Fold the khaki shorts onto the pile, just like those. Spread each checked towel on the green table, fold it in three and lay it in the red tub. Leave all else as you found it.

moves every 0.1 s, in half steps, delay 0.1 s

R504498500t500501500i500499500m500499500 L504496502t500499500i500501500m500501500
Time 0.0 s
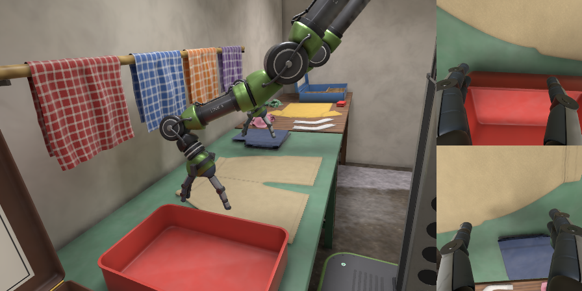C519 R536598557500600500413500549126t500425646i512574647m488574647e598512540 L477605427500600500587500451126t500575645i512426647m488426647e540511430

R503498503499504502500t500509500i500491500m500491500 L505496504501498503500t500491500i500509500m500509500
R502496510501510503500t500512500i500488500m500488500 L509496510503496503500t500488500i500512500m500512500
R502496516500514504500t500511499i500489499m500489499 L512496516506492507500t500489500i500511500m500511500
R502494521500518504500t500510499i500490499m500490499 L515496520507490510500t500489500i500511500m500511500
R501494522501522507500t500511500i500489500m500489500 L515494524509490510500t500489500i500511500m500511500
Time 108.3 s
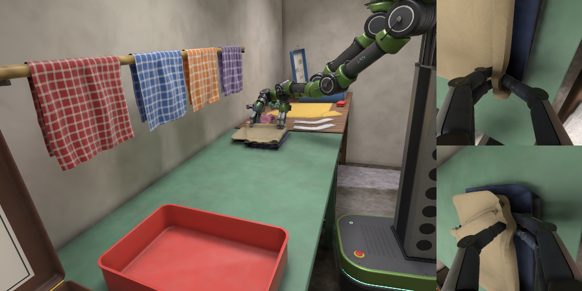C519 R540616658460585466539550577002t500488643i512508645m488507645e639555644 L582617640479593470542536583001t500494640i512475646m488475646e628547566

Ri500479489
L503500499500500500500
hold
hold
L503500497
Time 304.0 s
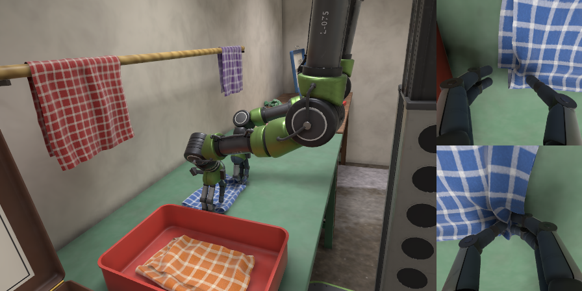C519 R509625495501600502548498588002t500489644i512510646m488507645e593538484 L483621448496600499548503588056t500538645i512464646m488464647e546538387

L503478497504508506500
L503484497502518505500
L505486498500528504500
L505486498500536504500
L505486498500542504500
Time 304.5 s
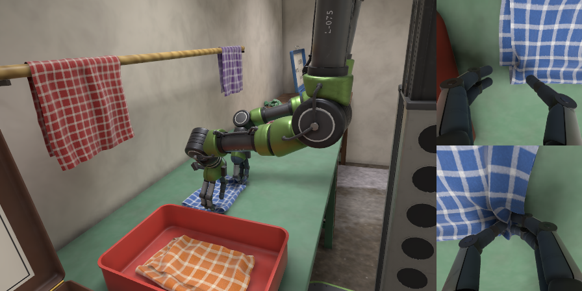C519 R509625495501600502548498588002t500489644i512510646m488507645e593538484 L484617447492600502557503582056t500538645i512464646m488464647e547538386

L507488499500544504500
L509488500498544505500
L510490498498544505500
L510490498498546505500
L510492498498546504500
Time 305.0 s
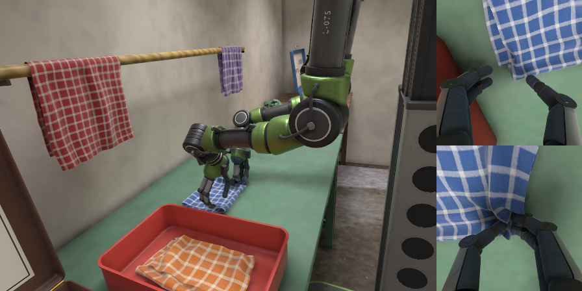C519 R509625495501600502548498588002t500489644i512510646m488507645e593538484 L485615447489599504578506562056t500538645i512464646m488464647e546538387

L509494500498546504500
L511494500498546504500
L511496500498548504500
L511496500497548503500
L509498500497546503500
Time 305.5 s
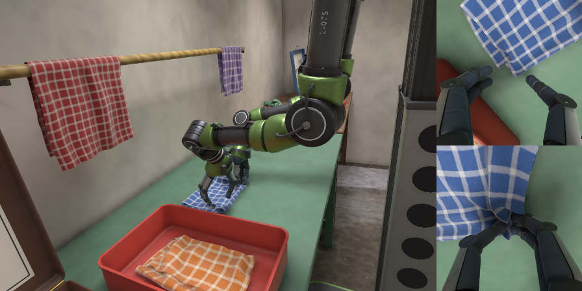C519 R509625495501600502548498588002t500489644i512510646m488507645e593538484 L487614447488599506594509534056t500538645i512464646m488464647e545538388

L509500500495546502500
L508502501495544502500
L509502504495544502500
L509502504495542502500
L510504502495542502500
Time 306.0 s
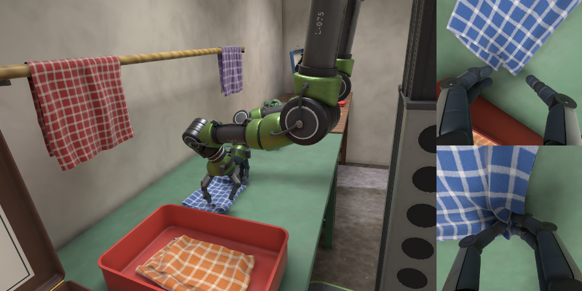C519 R509625495501600502548498588002t500489644i512510646m488507645e593538484 L488614448489599507599511503056t500538645i512464646m488464647e542537390

L510504502495540502500
L509506504495540502500
L509506504495538502500
L507506503495536502500
L507506503495534502500
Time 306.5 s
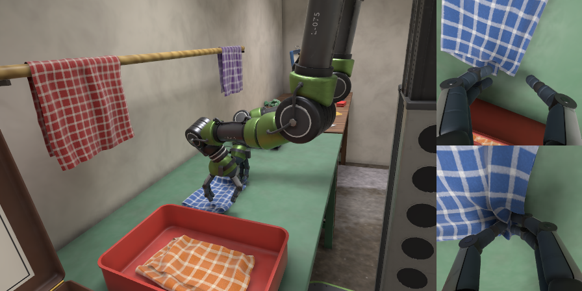C519 R509625495501600502548498588002t500489644i512510646m488507645e593538484 L489615448489599507596512476056t500538645i512464646m488464647e541537393

L507506503496532500500
L507506503497528501500
L507506503497526501500
L507506503497522501500
L505504502497516501500
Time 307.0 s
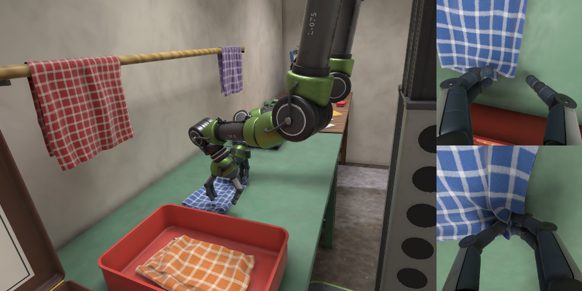C519 R509625495501600502548498588002t500489644i512510646m488507645e593538484 L491617449490599506589512456056t500538645i512464646m488464647e540537394

hold
hold
hold
L501498498
hold
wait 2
